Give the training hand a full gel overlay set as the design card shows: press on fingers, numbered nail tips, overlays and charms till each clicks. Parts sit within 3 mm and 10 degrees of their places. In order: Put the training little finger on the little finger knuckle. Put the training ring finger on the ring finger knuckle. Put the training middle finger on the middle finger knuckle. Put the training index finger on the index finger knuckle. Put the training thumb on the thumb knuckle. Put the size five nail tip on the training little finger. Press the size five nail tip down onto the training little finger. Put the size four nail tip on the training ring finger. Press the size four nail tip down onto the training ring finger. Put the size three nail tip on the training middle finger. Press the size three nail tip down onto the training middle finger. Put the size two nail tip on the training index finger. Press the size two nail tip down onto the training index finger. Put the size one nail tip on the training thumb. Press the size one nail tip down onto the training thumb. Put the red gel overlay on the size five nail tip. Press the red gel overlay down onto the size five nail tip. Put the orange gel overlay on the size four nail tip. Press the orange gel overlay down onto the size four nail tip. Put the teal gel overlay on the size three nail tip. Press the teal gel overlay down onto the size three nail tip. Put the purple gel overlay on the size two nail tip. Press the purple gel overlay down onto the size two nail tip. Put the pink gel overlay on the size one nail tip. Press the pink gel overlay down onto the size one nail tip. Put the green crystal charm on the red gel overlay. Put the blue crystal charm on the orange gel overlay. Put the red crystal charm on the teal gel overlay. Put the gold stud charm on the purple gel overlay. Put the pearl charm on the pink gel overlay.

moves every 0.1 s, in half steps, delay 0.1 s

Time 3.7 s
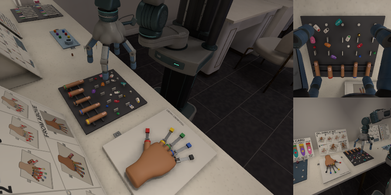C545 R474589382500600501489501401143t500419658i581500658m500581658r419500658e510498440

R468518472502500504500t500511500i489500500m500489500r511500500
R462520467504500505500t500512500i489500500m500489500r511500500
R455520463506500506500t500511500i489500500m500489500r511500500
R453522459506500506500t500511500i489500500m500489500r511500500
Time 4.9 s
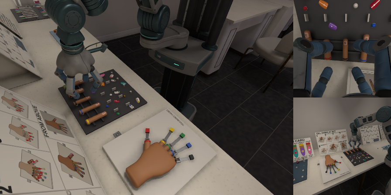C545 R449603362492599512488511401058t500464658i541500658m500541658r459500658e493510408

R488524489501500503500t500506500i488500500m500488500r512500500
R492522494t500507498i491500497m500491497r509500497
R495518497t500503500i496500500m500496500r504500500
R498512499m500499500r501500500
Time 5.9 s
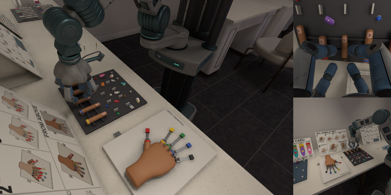C545 R446609360491599512488511401036t500472658i528500658m500528658r472500658e491514403

R498530499
R498538499
R498538499500498500500
R500530500
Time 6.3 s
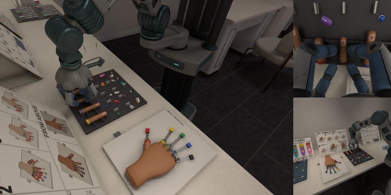C545 R446615359491599512488511401036t500472658i528500658m500528658r472500658e489515402

R499520502
R499510502
hold
R500502500
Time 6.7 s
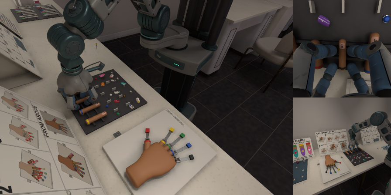C545 R446619359490599512488511401036t500472658i527500657m500528658r472500658e488517401

hold
Ri502500501
hold
hold
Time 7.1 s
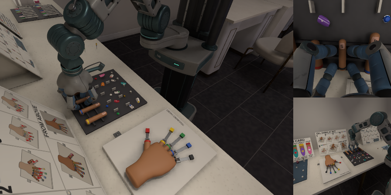C545 R445619359491599512488511401036t500472658i527500657m500528658r472500658e488517400

hold
Rt500506500i496500500m500493500r507500500
Ri495500500m500489500r511500500
Rt500506500i495500500m500495500r505500500
Rt500506500i495500500m500500499r500500499
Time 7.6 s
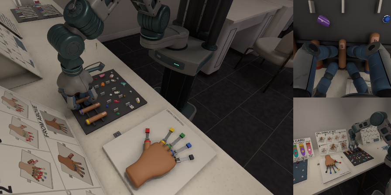C545 R446619359490599512488511401027t500477658i525500658m500523658r477500658e488517400

Rt500503498i496500498m500494497r506500497
Rt500507496i489500495m500486494r514500494
Rt500511494i483500491m500479491r520500491
Rt500511494i482500490m500479490r520500490
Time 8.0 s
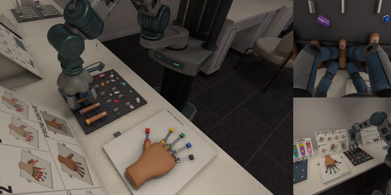C545 R446619359490599512489511401024t500479657i522500658m500522657r479500657e488517400

Ri483500491r519500491
Rt500510495
hold
R500498500
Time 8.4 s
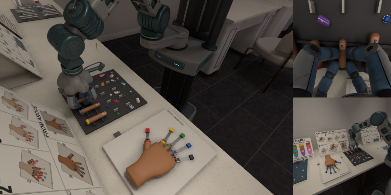C545 R446619359490599512489511401021t500480656i521500657m500521657r480500657e488517400

R500492500
R504474498
R513460494500502500500
R538454480500506500500
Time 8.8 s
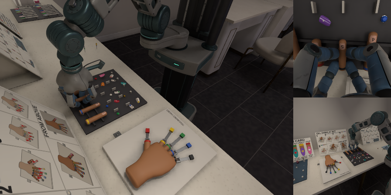C545 R446616359491599512488511401021t500480656i521500657m500521657r480500657e489516401

R562456465500508500500
R588464448502510501500
R601472442502514501500
R609478438500514500500
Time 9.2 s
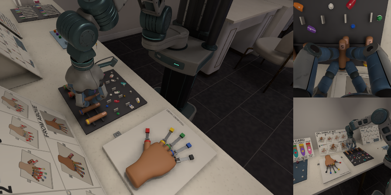C545 R460607351491599513482511402021t500480656i521500657m500521657r480500657e497513400

R610482436500514500500
R612488437501516498500t500509496i483501492m499480490r519501491
R612492437501516498500i483501492m499480490r519501491
R612496437500514500500i483501492m499480490r519501491
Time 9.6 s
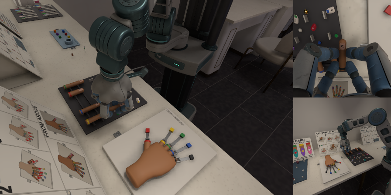C545 R484604338492599514471511405021t500480656i521500657m500521657r480500657e509513392

R610496436498514499500i483502492m499480490r519502491
R610500436498514499500i483502492m499480490r519502491
R610502436500514500500i483502492m499480490r519502491
R612506437500514500500i483502491m499480490r519502490
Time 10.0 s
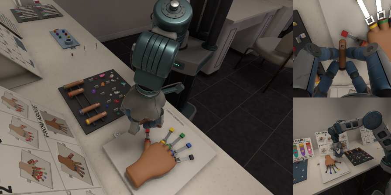C545 R507603324494599515461511409022t500480656i521500657m500521657r480500657e521516383

R609508438498514499500i483502491m499480490r519502490
R598512443498514499500i483502491m499480490r519502490
R588516451498512499500i483502492m499480490r518502491
R573520460500510500500i483502492m499480490r518502491
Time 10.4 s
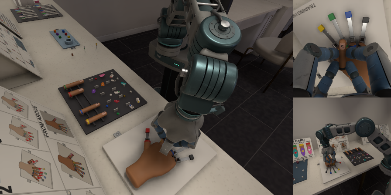C545 R529605312495599515452511413022t500480656i521500657m500521657r480500657e533524373

R555520467500506500500i483502492m499480490r519502491
R533522479498504499500i483502492m499480490r519502491
R517522489i483502492m499480490r519502491
R505514496i483502491m499480489r519502490
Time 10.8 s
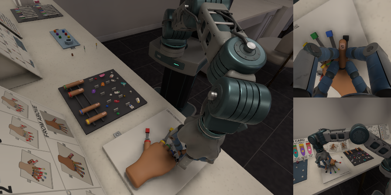C545 R539610306496599516448511415022t500480656i521500657m500521657r480500657e541531367

Ri483502491m499480489r519502490
Ri483502491m499480489r519502490
Ri483503492m499480490r518503491
Ri483503492m499480490r518503491
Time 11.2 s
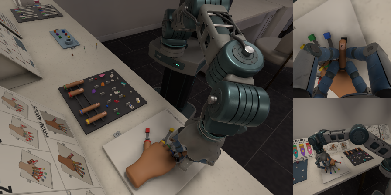C545 R540611306496599515448511415021t500480656i521500657m500521657r480500657e541532366

Ri483503492m499480490r519503491
R499502502t500512495i478503488m499475486r524503487
R497512501506500502500t500519490i468502480m499465477r534502478
R497522501511500502500t500520489i467502478m499463475r535502476
R500526500t500520489i467502478m499463475r535502476
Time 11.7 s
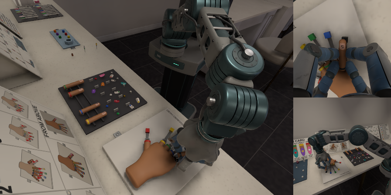C545 R539613306496598518448513416020t500481656i520500657m500520657r480500657e541534366

R499524502i467503478m499463475r535503476
R499518502i467503478m499464475r535503476
R502514501i467503478m499464475r535503476
R502510501i467503478m499464475r535503476
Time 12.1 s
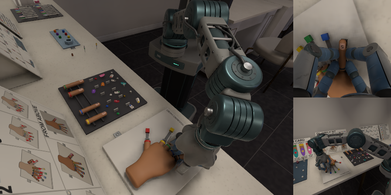C545 R539617306495598519448514416020t500481656i520500656m500520657r481500657e542538363

Ri467503478m499464475r535503476
Ri467503478m499465476r535503476
Ri467503478m499465476r535503476
Ri467503478m499465476r535503476
R500502500i467503478m499465476r535503476
R500490500i467503478m499465476r535503476
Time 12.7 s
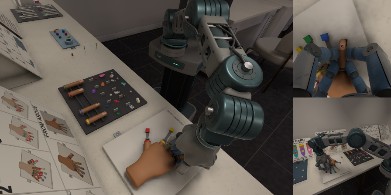C545 R539617306495598519448513416020t500481656i520500656m500520657r481500657e542537364

R500482500i467503478m499464475r535503476
R499478502i467503478m499464475r535503476
R501482503i467503478m499464475r535503476
R500488500i467503478m498464475r535503476
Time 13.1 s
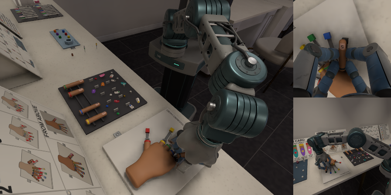C545 R539613306495598519448514416020t500481656i520500656m500520657r481500657e543537364

Ri467503478m498464475r535503476
R500498500i467503478m498464475r535503476
Ri467503478m498464475r535503476
Rt500519490i467503478m498464475r535503476
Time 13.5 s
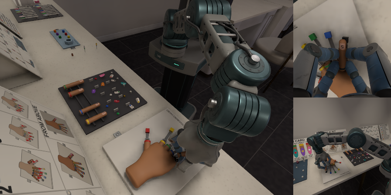C545 R539612306495598519448514416020t500481656i520500656m500520657r481500657e543537364

Ri467503478m498464475r535503476
R502502501i467503478m498464475r535503476
R502510501i467503478m498464475r535503476
R502518501i467503478m498464475r535503476e488506499
R501520503i467503478m498464475r535503476e486506500
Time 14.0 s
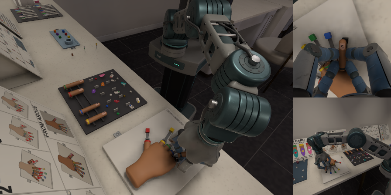C545 R539613306495598520448514416020t500481656i520500656m500520657r481500657e543537364

R500518500i467503478m498464475r535503476
R500516500i467503478m498464475r535503476
R500514500i467503478m498464475r535503476
Ri467503478m498464475r535503476
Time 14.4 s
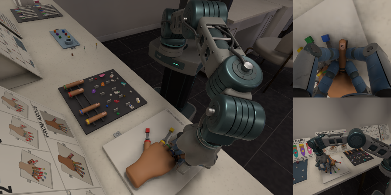C545 R540617306495598519448514416019t500481656i520500656m500520657r481500657e541538364

Ri467503478m498464475r535503476
Ri468503478m498464475r535503476
Ri468503478m498464475r535503476
Ri468503478m498464475r535503476
R498504499i468503479m498464476r535503476
R500492500i468503479m498464476r535503476
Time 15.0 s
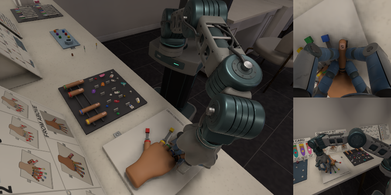C545 R540617306495598519448513416019t500481656i520500656m500519657r481500657e541538364

R500482500i468503479m498464476r535503476
R500478500i468503479m498464475r535503476
R500482500i468503479m498464475r535503476
R500490500t500518491i468503479m498464475r535503476
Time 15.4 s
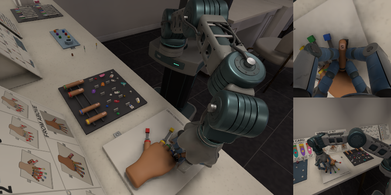C545 R540614306495598519448514416020t500481656i520500656m500520657r481500657e542537364

R499494502i468503479m498464475r535503476
Ri468503479m498464475r535503476
Ri468503479m498464475r535503476
Ri468504479m498464475r535503476
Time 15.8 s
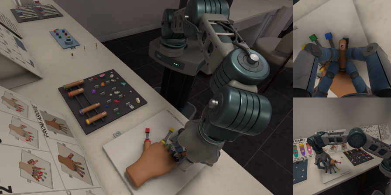C545 R539612306495598519448514416020t500481656i520500656m500520657r481500657e542537364

Ri468504479m498464475r535503476
R500502500i468504479m498464475r535503476
R496510499i468504479m498464475r535503476
R494518498500502500500i468504479m498464475r535504476
R496520499i468504479m498464475r535504476
R498518499i468504479m498464475r535504476
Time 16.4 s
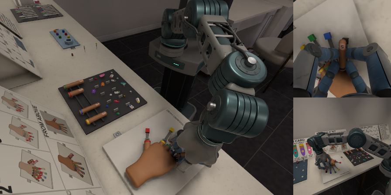C545 R539614306495598520448514416020t500481656i520500656m500520657r481500657e541538364

R500516500i468504479m498464475r535504476
R500514500i468504479m498464475r535504476
Ri468504479m498464475r535504476
Ri468504479m498464475r535504475
